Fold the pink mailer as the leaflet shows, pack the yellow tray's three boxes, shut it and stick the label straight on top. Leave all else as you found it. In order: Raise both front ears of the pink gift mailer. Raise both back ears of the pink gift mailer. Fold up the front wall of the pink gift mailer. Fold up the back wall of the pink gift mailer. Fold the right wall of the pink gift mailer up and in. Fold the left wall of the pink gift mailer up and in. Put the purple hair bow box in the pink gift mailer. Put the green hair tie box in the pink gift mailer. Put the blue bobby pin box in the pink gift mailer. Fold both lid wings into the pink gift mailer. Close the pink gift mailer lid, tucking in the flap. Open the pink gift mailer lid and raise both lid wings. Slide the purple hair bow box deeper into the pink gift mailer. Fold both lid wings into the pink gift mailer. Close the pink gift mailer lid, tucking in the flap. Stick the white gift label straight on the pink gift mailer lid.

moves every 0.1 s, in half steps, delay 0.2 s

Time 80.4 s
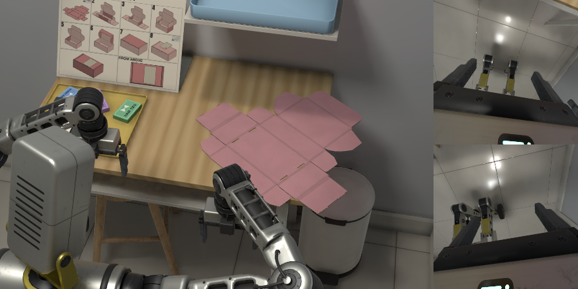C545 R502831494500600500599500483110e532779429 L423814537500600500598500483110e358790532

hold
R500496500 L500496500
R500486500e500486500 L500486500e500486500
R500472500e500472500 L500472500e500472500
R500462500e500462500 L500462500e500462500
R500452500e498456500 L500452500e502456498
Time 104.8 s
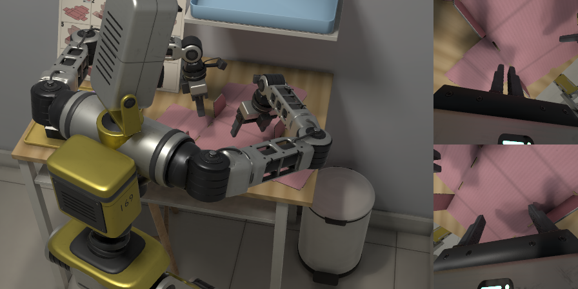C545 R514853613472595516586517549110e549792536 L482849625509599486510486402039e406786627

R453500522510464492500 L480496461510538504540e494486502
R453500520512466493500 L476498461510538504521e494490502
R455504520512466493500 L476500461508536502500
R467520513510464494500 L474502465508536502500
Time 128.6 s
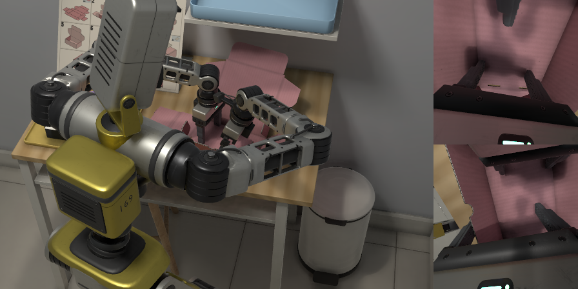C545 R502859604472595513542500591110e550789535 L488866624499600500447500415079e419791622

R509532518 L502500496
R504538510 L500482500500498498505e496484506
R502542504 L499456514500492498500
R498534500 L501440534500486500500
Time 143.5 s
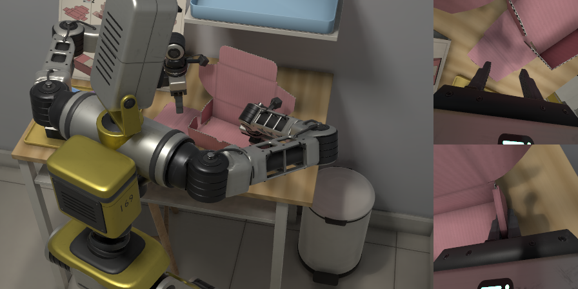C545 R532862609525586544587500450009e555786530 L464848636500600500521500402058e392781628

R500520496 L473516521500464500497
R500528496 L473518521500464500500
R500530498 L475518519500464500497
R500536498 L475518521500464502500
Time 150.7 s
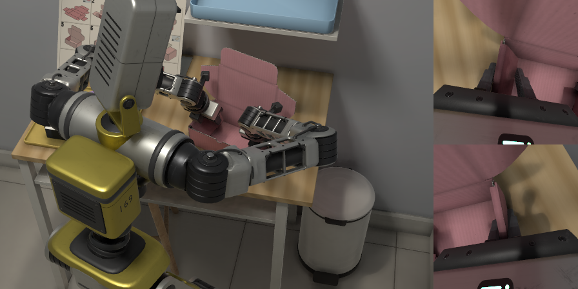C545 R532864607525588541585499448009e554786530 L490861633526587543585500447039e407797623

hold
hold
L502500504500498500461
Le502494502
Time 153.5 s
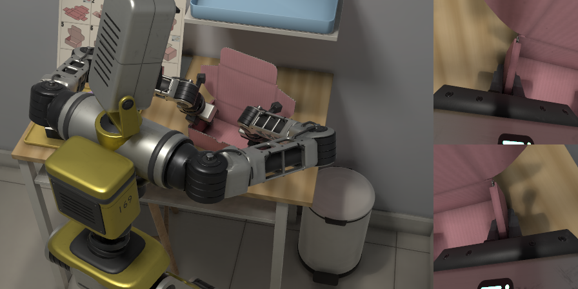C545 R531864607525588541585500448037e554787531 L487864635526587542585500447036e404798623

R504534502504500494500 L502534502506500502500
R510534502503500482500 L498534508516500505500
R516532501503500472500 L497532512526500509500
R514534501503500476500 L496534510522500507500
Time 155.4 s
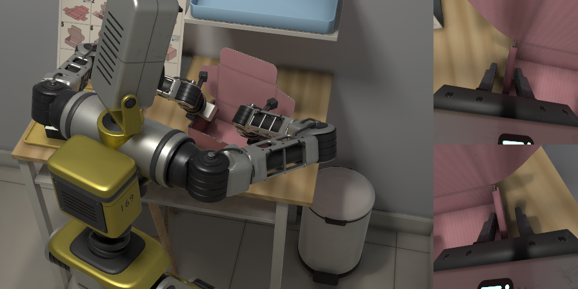C545 R533857606536583542585490448036e555782531 L486856635522583551584510447036e405794625

R495444486500474504500 L434446501484476499500
R502456490498466504500 L409476518482470499500e426480505
R508462490498464504500 L399496530480468499500e412484500
R513466487500464506500 L399502532480468499500e410484494
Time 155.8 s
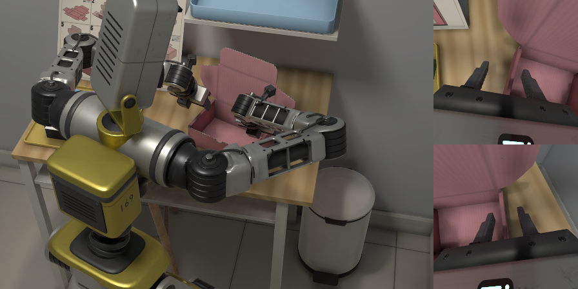C545 R531843603529583547591491460045e559774523 L474842634516587547591505459076e394788627

R519468487500464506500 L397506530480468499500
R521470487500464506500 L399504532480468499500
R523472487498464506500 L399506532478468499500
R525472487498464504500 L399504534480468499500
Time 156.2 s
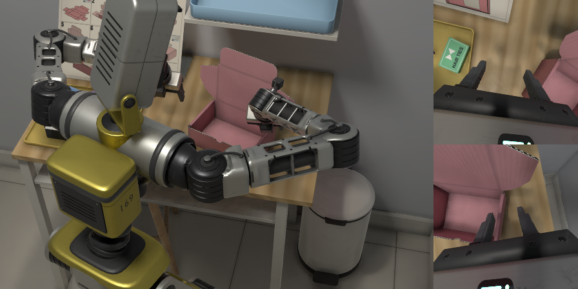C545 R534835600512584552599494487045e563769510 L452842640507593536598499482076e374785624

R525472487500464504500 L399504532480468499500
R525472487500464506500e502488464 L401504532480468499500
R525474487500464506500 L401504532480468499500
R525474487500464504500 L401504530480470499500
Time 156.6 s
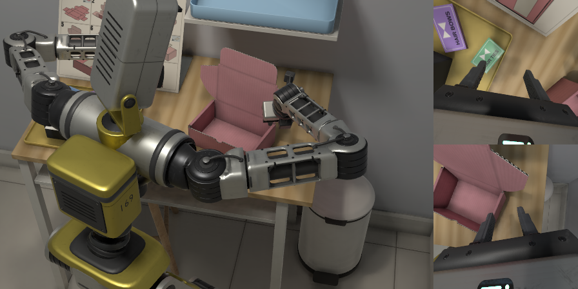C545 R540828597494585553599498513045e565766500 L430843647502597522600496507076e358782617

R528472489498464504500 L403502530480470499500
R528474493498464504500 L407502530482470499500
R528478503500462506500 L421502525484474499500
R527482515500462506500 L439502519488480501500
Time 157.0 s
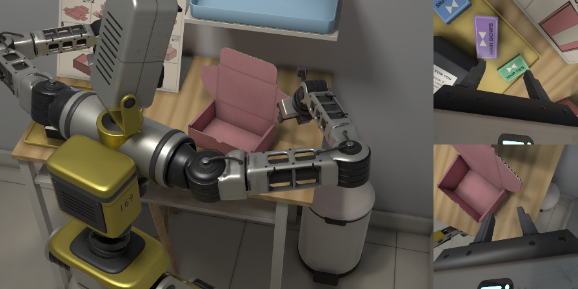C545 R545823595480585549593502536045e565766497 L411843653500600509596497527076e350779611

R525488525500464504500 L466502511494490500500
R521494531500464504500 L488502505498496500500
R517498533500464504500
R516500535498464504500e482506583
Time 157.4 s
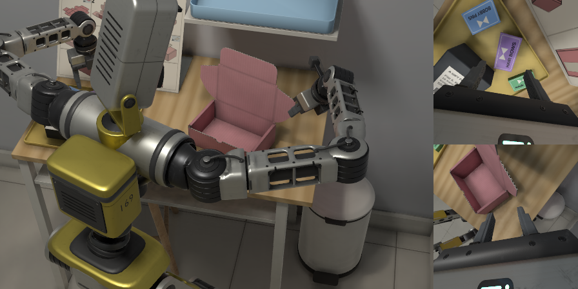C545 R551819598464584541580505560045e564768503 L398843657500600500591500541076e346778608

R518502537498464504500e472506589
R515502533500466504500e466504590
R509502520502480502500e478506553
R504500508502494500500
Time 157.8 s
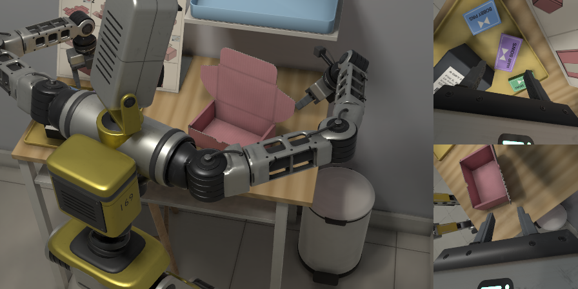C545 R555818606449582526557509581045e558770526 L398843657500600500591500542076e346778608

hold
hold
hold
hold
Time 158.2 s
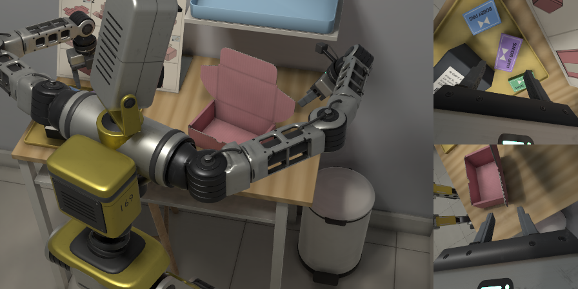C545 R555818608447581524552509585045e557771528 L398843657500600500591500542076e346778608

R500498498 L500500498
R500496496 L498498498
L498498498
hold
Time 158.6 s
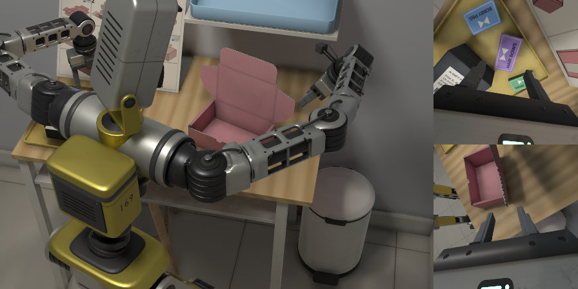C545 R555818608447582524553509585045e557771528 L398843657500600500591500542076e346778608

hold
L502518502500502500503
L502540504500504500500
L504558504500504500500
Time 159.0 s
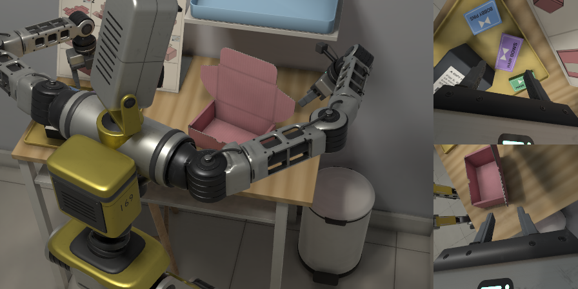C545 R556818607447582524553509585045e557771527 L398844657500600500591500541077e346778608

L502566504500504500500
L502564504e515510511
L500558502
L502546502
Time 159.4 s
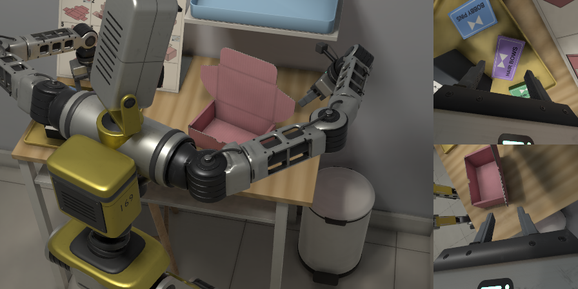C545 R555818607447582524553509585045e557771527 L398858657500600500592500539079e348781610

L500536498
L500518500
hold
hold
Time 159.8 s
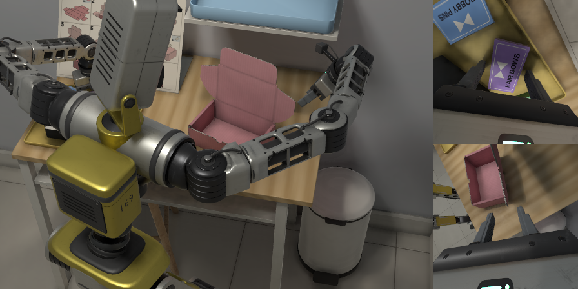C545 R555818607447582524553509585045e557771527 L399865657500600500592500539079e350783611

L500500500500500500460
L500500500500500500460
L500500500500500500460
L500500500500500500490
L500500500500500500490
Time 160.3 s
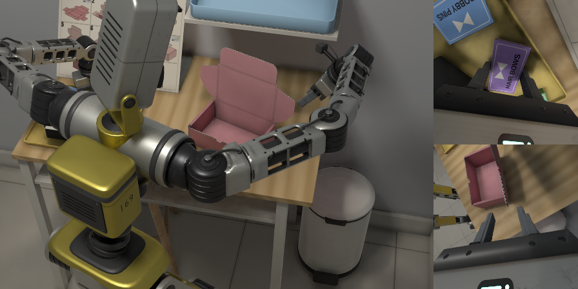C545 R555818607447582524553509585045e557771527 L399865657500600500592500539054e350783611

L500500500500500500490
L500500500500500500490
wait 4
L500472500
L500442500
R500500500 L502416500
L508404498
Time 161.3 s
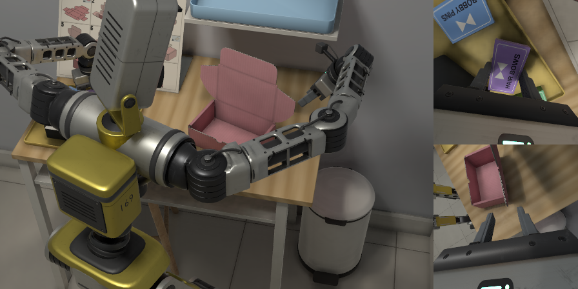C545 R555818607447582524553509585045e557771527 L399859657500600500592500539054e349781610

L537418484
L567444471500504500500
L590474460500514502500
L600494456498522500500
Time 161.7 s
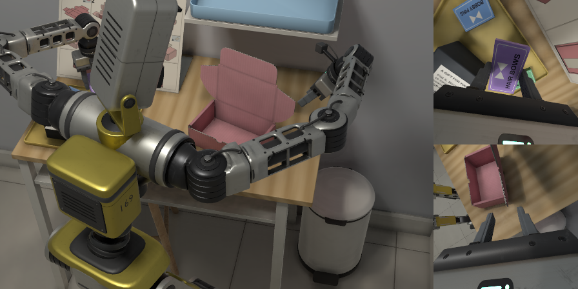C545 R555818607447582524553509585045e557771527 L406842654500600500593500538054e349779611

L604502455498526500500e558508538
L602502456500526500500
L604500455500526500500
L604502455500526498500
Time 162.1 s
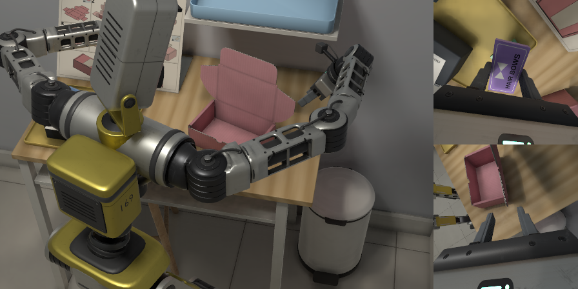C545 R555818607447582524553509585045e557771527 L426841646499600500597501523054e358780617

L602502456500526498500
L602502454500526498500
L604502455500526500500
L602502456500526500500e601502514
